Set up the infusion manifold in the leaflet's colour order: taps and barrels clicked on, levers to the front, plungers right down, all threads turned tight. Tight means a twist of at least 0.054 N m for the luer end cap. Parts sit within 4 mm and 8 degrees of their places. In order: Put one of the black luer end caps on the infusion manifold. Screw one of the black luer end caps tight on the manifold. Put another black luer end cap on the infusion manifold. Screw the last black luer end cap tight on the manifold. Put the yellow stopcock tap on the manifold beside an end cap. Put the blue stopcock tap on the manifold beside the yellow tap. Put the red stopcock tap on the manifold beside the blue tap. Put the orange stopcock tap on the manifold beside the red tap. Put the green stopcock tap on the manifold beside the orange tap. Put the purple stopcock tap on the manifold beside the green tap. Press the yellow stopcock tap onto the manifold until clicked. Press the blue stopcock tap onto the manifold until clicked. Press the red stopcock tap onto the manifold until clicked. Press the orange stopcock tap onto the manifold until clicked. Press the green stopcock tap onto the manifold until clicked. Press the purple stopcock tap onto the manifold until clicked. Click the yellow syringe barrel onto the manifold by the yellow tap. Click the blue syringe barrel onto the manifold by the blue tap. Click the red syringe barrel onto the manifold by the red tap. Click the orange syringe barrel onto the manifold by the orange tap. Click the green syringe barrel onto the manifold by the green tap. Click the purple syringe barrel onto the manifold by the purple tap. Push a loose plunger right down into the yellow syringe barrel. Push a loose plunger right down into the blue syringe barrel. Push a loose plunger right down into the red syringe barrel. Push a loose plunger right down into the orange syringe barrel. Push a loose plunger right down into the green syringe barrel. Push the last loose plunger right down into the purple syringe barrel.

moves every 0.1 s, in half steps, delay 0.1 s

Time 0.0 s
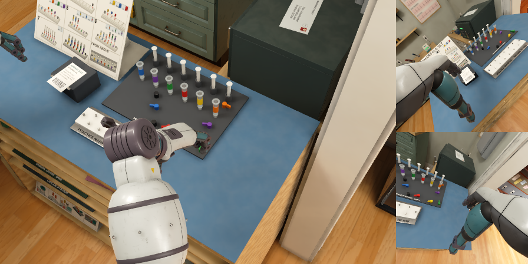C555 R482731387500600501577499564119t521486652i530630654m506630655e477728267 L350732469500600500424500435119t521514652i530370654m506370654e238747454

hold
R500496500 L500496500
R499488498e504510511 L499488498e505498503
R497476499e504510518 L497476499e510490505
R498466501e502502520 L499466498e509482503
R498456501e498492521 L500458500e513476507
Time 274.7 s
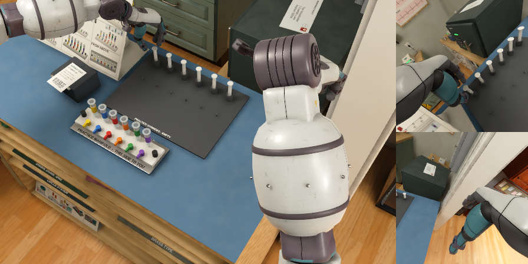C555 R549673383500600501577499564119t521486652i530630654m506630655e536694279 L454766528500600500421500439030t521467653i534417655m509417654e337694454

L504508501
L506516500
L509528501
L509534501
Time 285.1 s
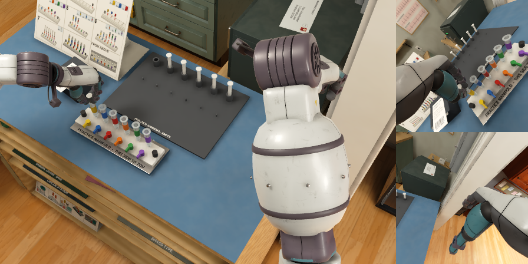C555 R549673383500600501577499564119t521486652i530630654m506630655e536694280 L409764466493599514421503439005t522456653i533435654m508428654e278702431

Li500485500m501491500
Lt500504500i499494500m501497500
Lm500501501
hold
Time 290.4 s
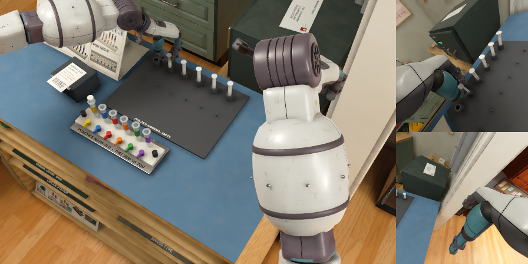C555 R549673383500600501577499564119t521486652i530630654m506630655e536694280 L468774520500600500412500453005t521455654i534429655m509430655e348698455

Lt500497499i499502499m500501499
Lt501493497i499503498m500501498
Lt501490496i498504497m500503497
Lt501490496i499505498
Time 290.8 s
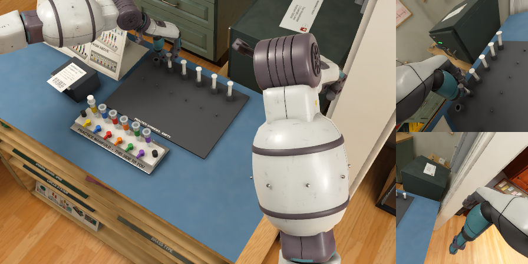C555 R549673383500600501577499564119t521486652i530630654m506630655e536694280 L468774521500600500412500453002t521453653i534431655m509432654e348698455

Lt501491497
hold
Lt501492498
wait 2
L500498500
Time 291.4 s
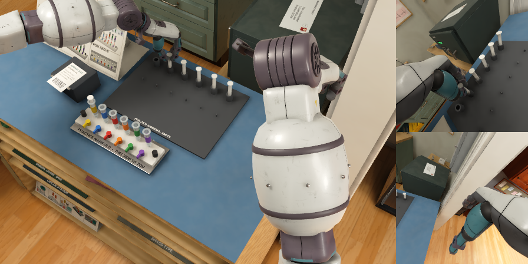C555 R549673383500600501577499564119t521486652i530630654m506630655e536694280 L468774521500600500412500453000t521452653i534431655m509432654e348698455

L500488500
L500472500e498484501
L499446498e494474500
L496426493e487466498
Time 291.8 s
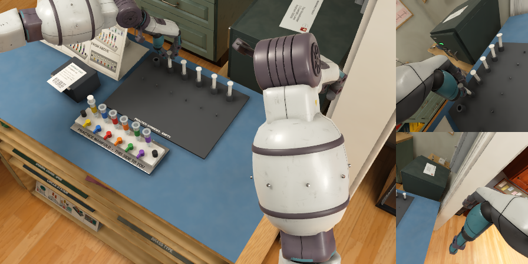C555 R549673383500600501577499564119t521486652i530630654m506630655e536694280 L468771521500600500412500453000t521452653i534431655m509432654e347697455

L483412478500498500500
L466414458
L447428439498494501500
L437440428498494501500e407476485
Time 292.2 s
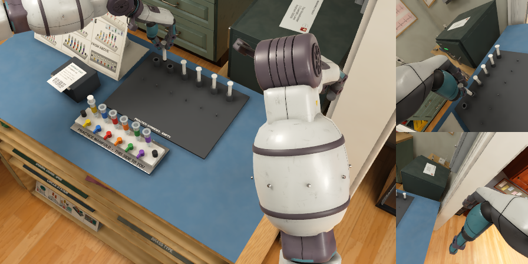C555 R549673383500600501577499564119t521486652i530630654m506630655e536694280 L464754515500600501412501452000t521452653i534431655m509432654e340690454

L430456419498494501500e402482481
L427468414498494501500
L426474412498492501500
L425484410498492501500
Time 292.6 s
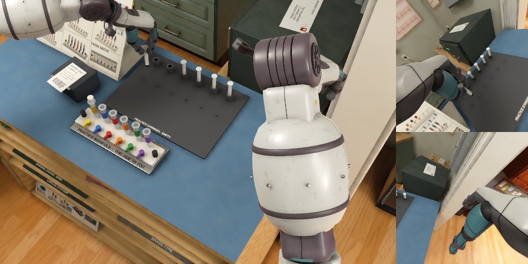C555 R549673383500600501577499564119t521486652i530630654m506630655e536694280 L450745499501600501415501448000t521452653i534431655m509432654e321687451

L425488410498492501500
L425494408498494501500
L423498409499494503500
L425500410497494503500
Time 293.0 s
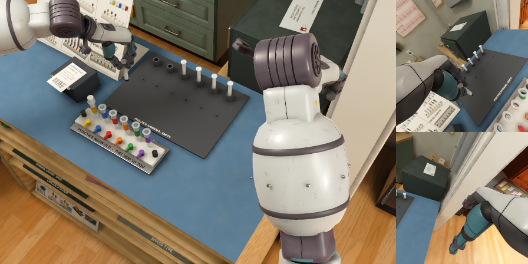C555 R549673383500600501577499564119t521486652i530630654m506630655e536694280 L435743480501600501418502443000t521452653i534431655m509432654e302691445

L429504416496492501500
L438510423496494501500
L452514442498496501500
L469516462
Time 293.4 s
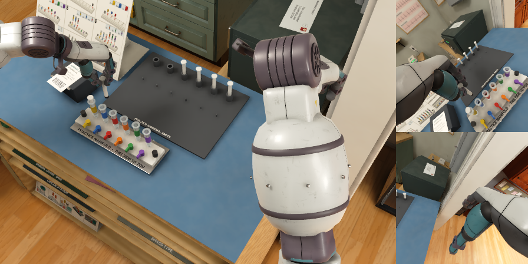C555 R549673383500600501577499564119t521486652i530630654m506630655e536694280 L421744464501600500420501440000t521452653i534431655m509432654e287697437

L484516482499498503500
L496516495
L502514499
L500510500
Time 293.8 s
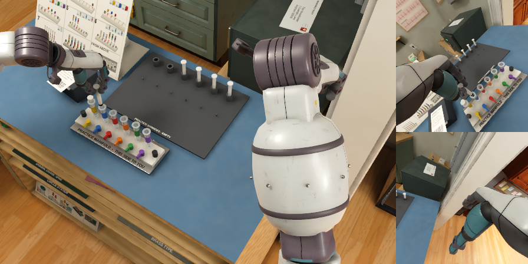C555 R549673383500600501577499564119t521486652i530630654m506630655e536694280 L418747460500600500421500439000t521452653i534431655m509432654e283698434

hold
hold
L500500500
hold
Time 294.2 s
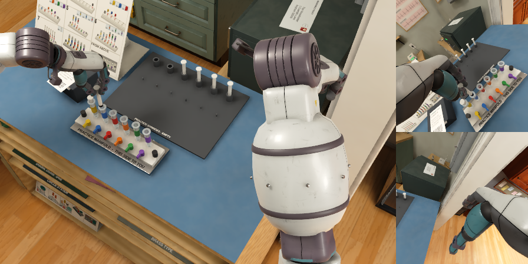C555 R549673383500600501577499564119t521486652i530630654m506630655e536694280 L418748460500600500421500439000t521452653i534431655m509432654e283699434

hold
hold
L500502500501500497500
L500506500505500496500
L500510500505500496500
